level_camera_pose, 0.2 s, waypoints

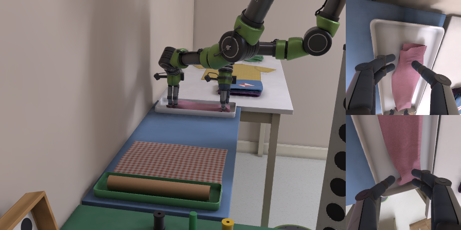R 223 539 1621, 5 97 26, 19 -26 95, 35, tips 0 -26 146, 12 25 147, -12 25 147. L 15 542 1660, 4 98 18, 19 -19 96, 34, tips 0 26 146, 12 -25 146, -12 -25 146. Base. Camera 1365, 0 34 94, 100 -1 0
R556635655505597526519474595035t500500500i500500500m500500500 L504635665504598518519481596034t500500500i500500500m500500500 B500500500

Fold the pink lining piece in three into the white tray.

R556634658502600509519491598035t500499500 L504634669501600501519499598035
